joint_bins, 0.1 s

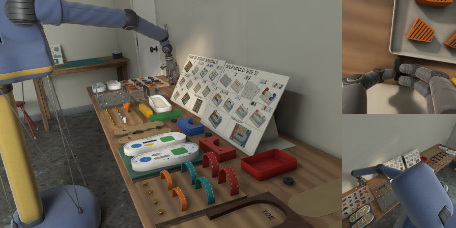R joints 83 -6 -115 35 -65 9 50, 1012 67 -12, 12 -2 -99, 6 100 -1, 7, tips 0 -19 159, 15 10 160, -15 10 160. Torso joints 784. Base. Camera -34 -1858 474, 43 84 -32, 87 -48 -9

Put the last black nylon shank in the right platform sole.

128 128 128 128 128 128 128 0 128 128 128 128 127 128 128 127 128 128 128 128 128
